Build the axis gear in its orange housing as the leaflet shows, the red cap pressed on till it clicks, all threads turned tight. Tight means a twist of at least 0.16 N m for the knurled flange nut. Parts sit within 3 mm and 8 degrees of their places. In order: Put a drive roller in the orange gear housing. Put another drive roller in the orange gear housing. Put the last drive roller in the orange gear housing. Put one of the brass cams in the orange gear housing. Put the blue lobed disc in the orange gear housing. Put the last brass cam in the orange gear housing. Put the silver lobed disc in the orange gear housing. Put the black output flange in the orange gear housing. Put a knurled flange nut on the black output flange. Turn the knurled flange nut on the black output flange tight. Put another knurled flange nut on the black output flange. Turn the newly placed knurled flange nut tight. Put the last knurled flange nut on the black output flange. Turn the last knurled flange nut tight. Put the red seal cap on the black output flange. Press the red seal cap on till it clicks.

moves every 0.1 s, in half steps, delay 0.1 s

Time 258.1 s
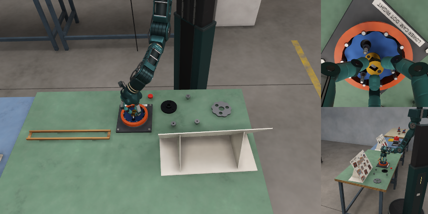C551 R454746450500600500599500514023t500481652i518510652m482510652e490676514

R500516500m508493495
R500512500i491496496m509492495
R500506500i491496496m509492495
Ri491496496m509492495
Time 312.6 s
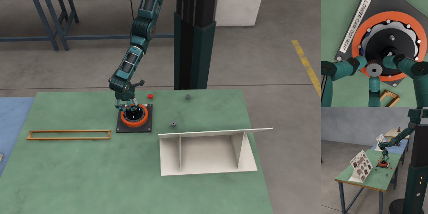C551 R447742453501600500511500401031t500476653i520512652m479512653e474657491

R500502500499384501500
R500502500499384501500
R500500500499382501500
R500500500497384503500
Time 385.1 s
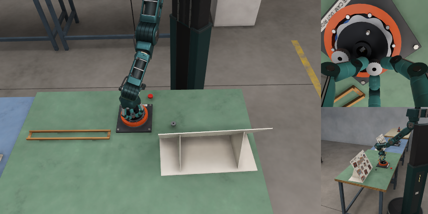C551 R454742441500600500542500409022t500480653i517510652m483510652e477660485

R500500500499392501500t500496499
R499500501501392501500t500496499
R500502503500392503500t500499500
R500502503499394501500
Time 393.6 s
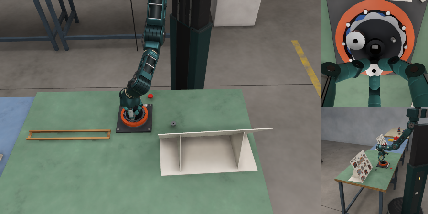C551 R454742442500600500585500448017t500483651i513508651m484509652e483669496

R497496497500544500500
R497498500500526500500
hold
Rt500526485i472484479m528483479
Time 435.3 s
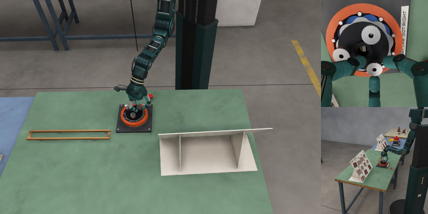C551 R461742453500600500558500581031t500476652i521512652m479512652e494680529

hold
hold
hold
Rt500505500i497498500m504498500
R500500500500504500500i496498500
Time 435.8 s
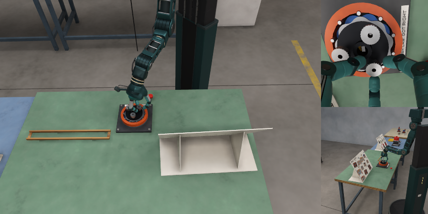C551 R461742454500600500558500581031t500476652i521512652m479512652e495680529

R500500500500506500500t500505500m504498500
R500500500500510500500t500505500i496498500m504498500
R500500500500516500500t500501500i496498500m504498500
R501500501500526500500i498499500m504498500
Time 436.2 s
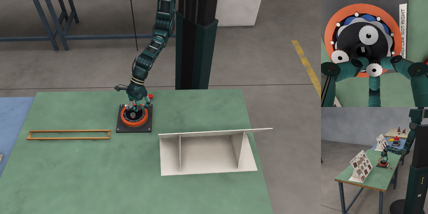C551 R461742453500600500563500578022t500481653i517510653m483510653e495680529

R501500501500544500500t500504498i496498498m504498498
R500500500500566500500t500510496i491495495m509495495
R500502500501588499500t500515493i487492492m513492492
R500500500501606499500t500512495i490494495m511493494
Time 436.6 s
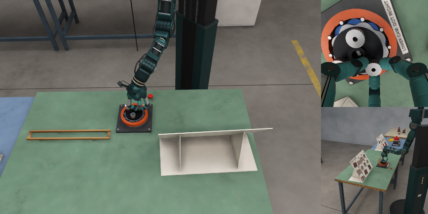C551 R461742454501600500588500547019t500481653i515509652m485509652e495679526

R499500501501614501500t500512495i489493495m511493494
R499500501501616501500t500513494i488493493m513492492
R499500501501616499500t500515493i486491492m515491491
R499500501501616499500i487492492m515491491
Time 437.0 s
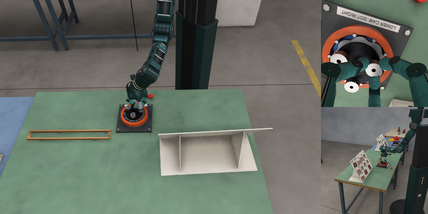C551 R461742453500600499594500465018t500482653i514508652m485509652e493674513

R499500501501614499500t500514494i487492493m514491492
R499498501501614499500i487492493m514491492
R500498503501616499500i487492493m514490492
R500500503501616499500t500514493i487491492m514490491
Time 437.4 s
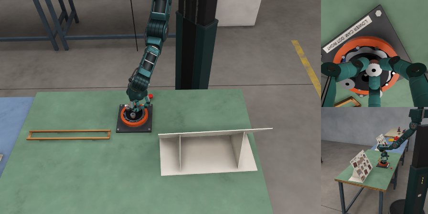C551 R461742453500600499534499406018t500482653i514508652m485508652e487664498

R500500503501614499500i487491492m514490491
R500498503499614499500i487491492m514490491
R500498503499616499500i487491493m514490492
R501498504499616499500i487491493m514490492
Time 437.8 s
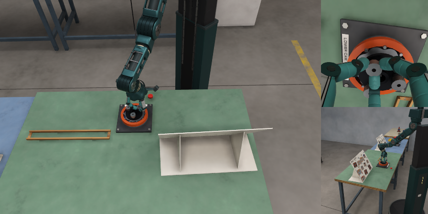C551 R461742453499600500451500413018t500482652i515508652m485508652e478656492

R501500504499616499500i487491492m514490491
R500500503499616499500i487491492m514490491
R501498501497616500500i487490492m513490492
R503498503497616500500i487491492m513490492
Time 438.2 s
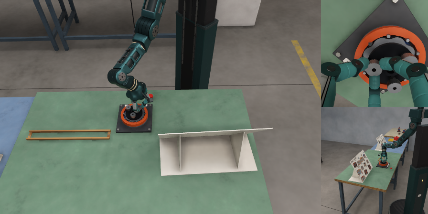C551 R460742453499600502402500480018t500482652i515509652m486508652e475663502

R501498501497616500500i487490493m513490492
R501498501497616500500i487490493m513490492
R501498501496616501500i487490492m513490492
R501498501496616501500i487490492m513490492
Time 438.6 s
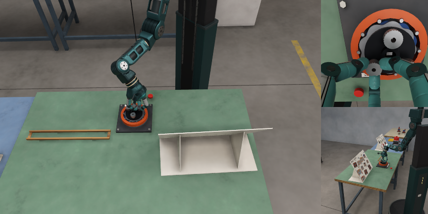C551 R460742454500600502415499553018t500482652i515508652m486508652e481673516

R501498501497614503500i488490492m513489492
R503498500497610503500i488490492m512489492
R501498499497594503500i488490492m512489492
R500498500496572501500i488490493m512489492
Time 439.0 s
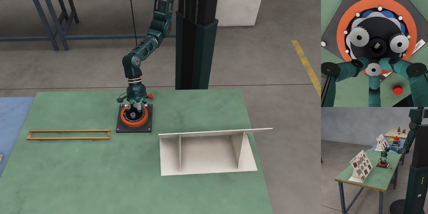C551 R461742454501600502492499600018t500481652i514508651m486508652e490679527

R501496499497542503500i488490493m512489492
Ri488490493m512489492
Ri488490493m512489492
Ri488490492m512489492
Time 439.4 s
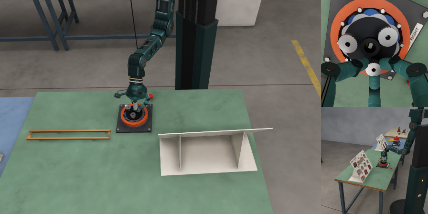C551 R461742454501600501518499598018t500481652i515508652m486508652e493680530

Ri488489492m512489492
Ri488489492m512488492
Ri489489493m512488492
R500494497i489489493m512488492
Ri489489493m511488492
Rt500515493i489489493m511488492
Ri489489493m511488492
Rt500516493i489489493m511488492
R500494497500498500500t500509496i494494496m507493496
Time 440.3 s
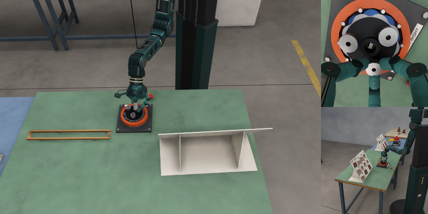C551 R461742454500600501517500598018t500482652i515509652m486508652e493680530

R500494497499490499500t500501500i499499500m501499500
R499496499499472499500t500499500i501500500m499500500
R500496500500446500500t500498500i501500500m499501500
R500498500500418500500t500498499i501501499m499501499
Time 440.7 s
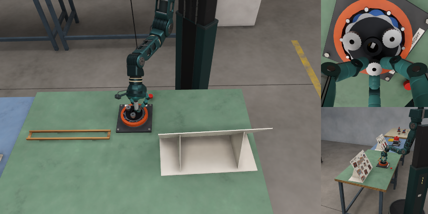C551 R461742453500600500502500600022t500480653i517510653m484509653e492679529

R500502500500398500500t500497499i501501499m498501499
R500502500500388500500t500496499i502501499m497502499
R499500499500384500500t500497500m498501500
R497500500501382499500
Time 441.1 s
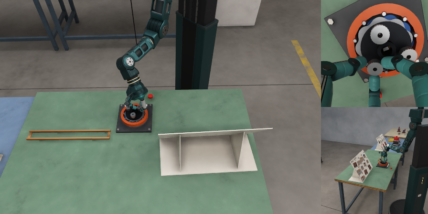C551 R461742453499600500432499574027t500477652i519511652m482510651e486677523

R499500501501382499500m498501501
R501500501501384499500i501501501
R501500501503384500500
R500500500503384500500
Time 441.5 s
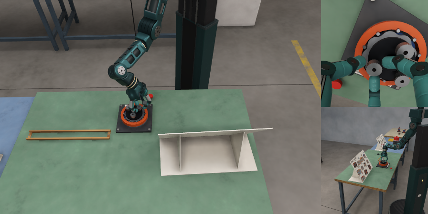C551 R461742453500600499400500495030t500476652i520511652m480511652e477668509

R500500500503384500500
R501498501503384500500i501500500
R501498501501384501500
R501500501501384501500
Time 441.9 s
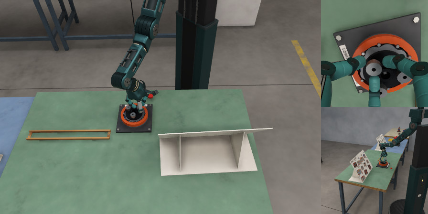C551 R461742453500600499440500420031t500476652i520512653m480512652e475658495

R501500501501382501500
R500500500501382501500
R501500501499382501500
R501500501499384501500
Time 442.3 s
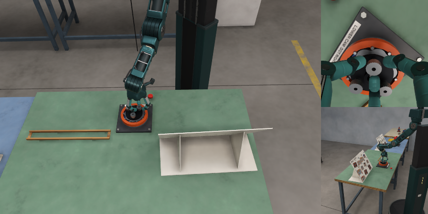C551 R461742453501600500523500403031t500476652i521512653m480512652e483659493

R500502503500384503500
R500502500500384503500
R500502500499384501500
R500500500499382501500
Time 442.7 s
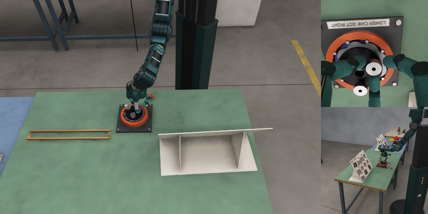C551 R461742453501600501589499455031t500476652i521512653m480512652e491670506

R500500503499382501500
R500500503497394500500
R499500501497414500500
R499500499497442500500
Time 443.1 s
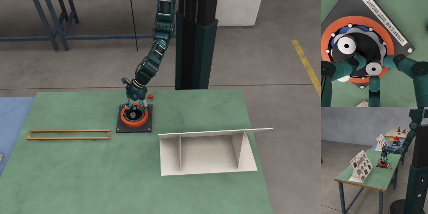C551 R461742454500600501594499534031t500476652i521512653m480512652e495677521

R499500499497474500500
hold
R501502501500500500500
R501502501500500500500
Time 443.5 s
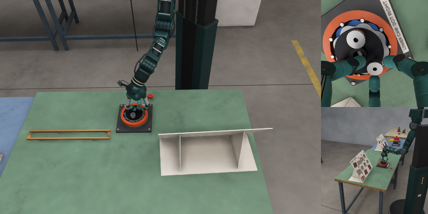C551 R461741453500600500586500551031t500476652i521512653m480512652e495679525

Rt500504500i496497500m504498500
R500500500500502500500
R500500500500506500500t500504500i495497500m504498500
R500500500500508500500t500504500i495497500m504497500
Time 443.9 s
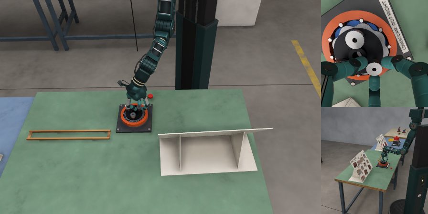C551 R461742453500600500587500550024t500479652i518510653m482510653e495679525

R500500500500512500500t500504500i495497500m501500500
R500500500500520500500t500499500i499499499
R500500500500534500500t500504498i493496496m507496496
R500500500500554500500t500508496i489493493m513493493
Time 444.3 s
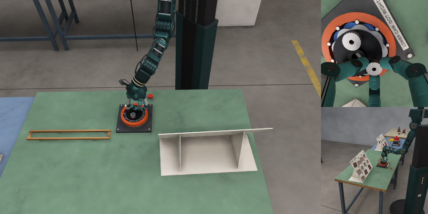C551 R461742453500600500592500539022t500480653i516509653m483510653e495678524

R500500500500576500500t500510496
R501500499501598499500
R501498499501612499500t500510496i488493494m513492494
R500498500500616500500t500511495i486492493m514492493
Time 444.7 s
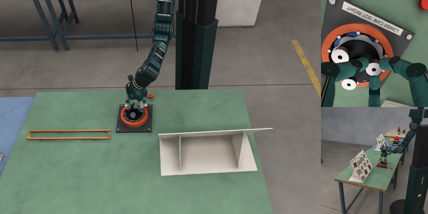C551 R461742453501600500597499477019t500481652i515508652m485509652e494675515

R500498500500618500500t500513494i485491492m515491492
R500498500501618499500m515491491
R500498500501616499500t500512494m515491491
R500498500501616499500m515490491
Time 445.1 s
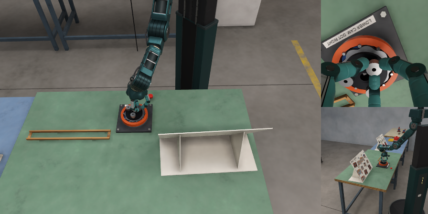C551 R461742453500600499544499410019t500481652i514508652m485509652e488666500

R500498500501616499500
R500498500501616499500
R500498500500618500500
R500498500500618500500
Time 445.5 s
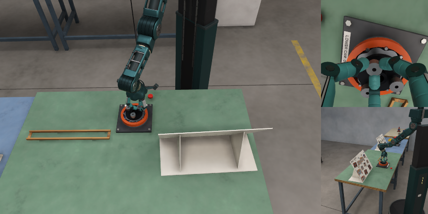C551 R461742453500600500460500409018t500482652i515508652m485509652e479656492

R500498500499618499500
R500498500499616499500
R501498501499606499500
R501498501499586499500
